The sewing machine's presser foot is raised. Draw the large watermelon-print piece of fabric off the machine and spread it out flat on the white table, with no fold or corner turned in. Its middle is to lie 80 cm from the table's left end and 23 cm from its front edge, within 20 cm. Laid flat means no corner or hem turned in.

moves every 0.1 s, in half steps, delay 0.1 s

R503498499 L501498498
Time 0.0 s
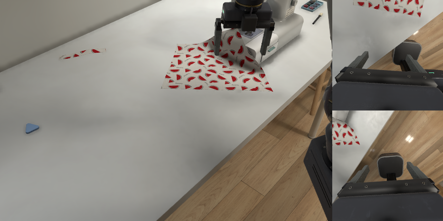C541 R635625481500600500600500503110e685535429 L548626455500600500600500503110e562529388

L497504507
L489512521
R501500498 L477522540500502500500
L468530558
L461540570502502501500
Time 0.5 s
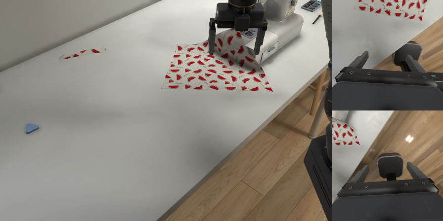C541 R635625481500600500600500503110e685535429 L544630461500600500600500502110e561530395

L456550577502504501500
L454556581
L456560577
L456566575502504501500
L461570570
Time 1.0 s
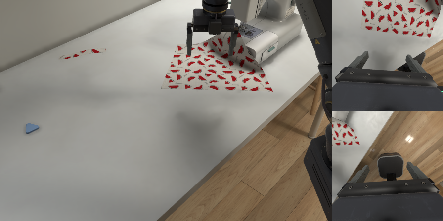C541 R635625481500600500600500503110e685535429 L532644481501600500600499501110e554541419

L464576567502502501500
L466580562502502501500
L471578551501504503500
L478572538
L484558528
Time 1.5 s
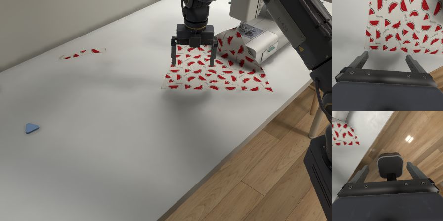C541 R635625481500600500600500503110e685535429 L521667499500600499600500497110e547562438

L491538516
L497522507
hold
hold
hold
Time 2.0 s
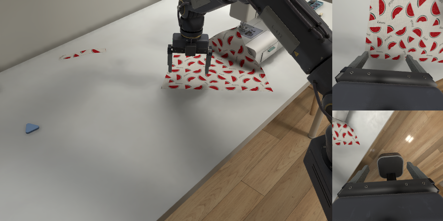C541 R635625481500600500600500503110e685535429 L519675503500600500600500497110e546571444

hold
hold
L503494497
hold
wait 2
L501502498
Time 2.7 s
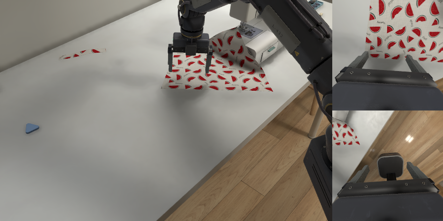C541 R635625481500600500600500503110e685535429 L520674503500600500600500497110e546571443

L502514494
L505526493
L506536491501500498500
L505540493
L502534494
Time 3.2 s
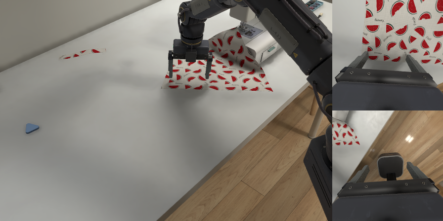C541 R635625481500600500600500503110e685535429 L520681502500600500600500497110e545573444

L502522496
L503510499
L503504499
L503504499
hold
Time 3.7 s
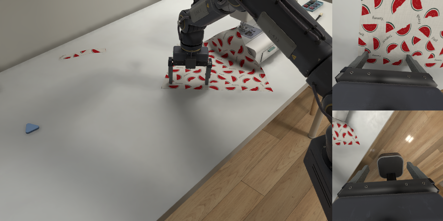C541 R635625481500600500600500503110e685535429 L520686501500600500600500497110e544577446

hold
L502502496
L496502490498500499500
L488502482
L476502473
L468502463
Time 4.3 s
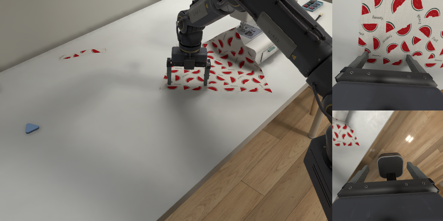C541 R635625481500600500600500503110e685535429 L518686499500600500600500497110e544577445

L459502453
L452502444
L442504435
L434502428
L430502424
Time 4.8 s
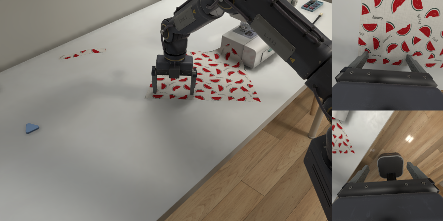C541 R635625481500600500600500503110e685535429 L505686486500600500600500497110e537574438

L431502426
L431502425
L431502425
L433502425
L432504427
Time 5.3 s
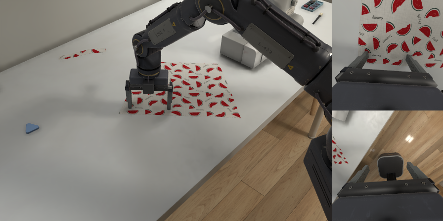C541 R635625481500600500600500503110e685535429 L486686467500600500600500497110e528574426

L431502425
L433502425
L431504425
L431504425
L431504425
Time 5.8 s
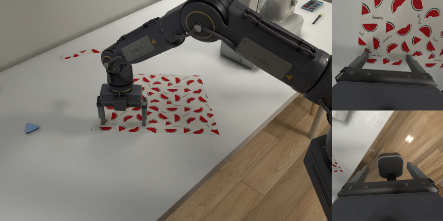C541 R635625481500600500600500503110e685535429 L468686448500600500600500497110e520578415

L431502425
L433502425
L433504425
L431504425
L434504428
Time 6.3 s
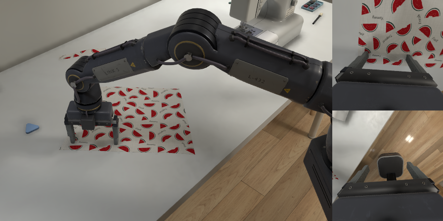C541 R635625481500600500600500503110e685535429 L451686431500600500600500497110e514587406

L443504438
L452504444
L469504459
L482504471
L493504484
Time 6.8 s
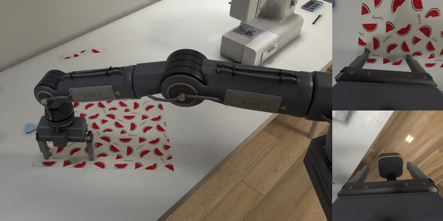C541 R635625481500600500600500503110e685535429 L435686416500600500600500497110e510606399

hold
hold
L503496499500500500500
L503482497
L506462496
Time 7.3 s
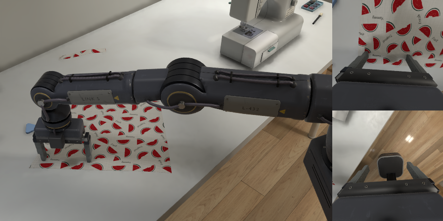C541 R635625481500600500600500503110e685535429 L435686415500600500600500497110e510611399

L510436496
L515420495
L522408494
L529406492
L538412492
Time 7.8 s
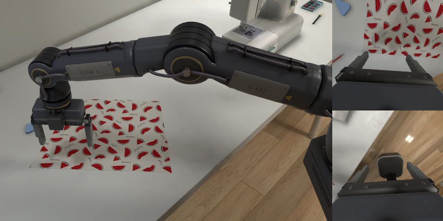C541 R635625481500600500600500503110e685535429 L438667414500600500600500497110e511590397

L542428491
L539448490
L532464491
L517482494
hold
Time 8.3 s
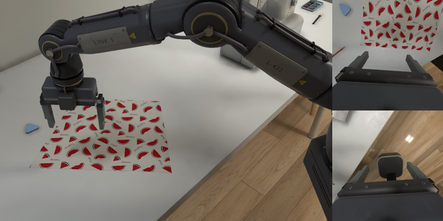C541 R635625481500600500600500503110e685535429 L447652412500600500600500497110e519568394

L503498499
hold
hold
hold
hold
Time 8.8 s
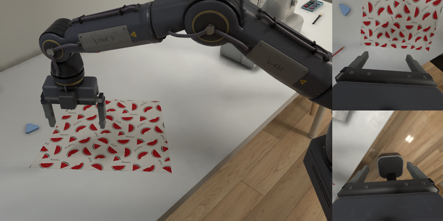C541 R635625481500600500600500503110e685535429 L447652412500600500600500497110e519567394

hold
hold
hold
hold
hold
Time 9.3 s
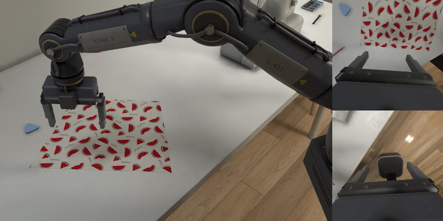C541 R635625481500600500600500503110e685535429 L447652412500600500600500497110e519567394

done
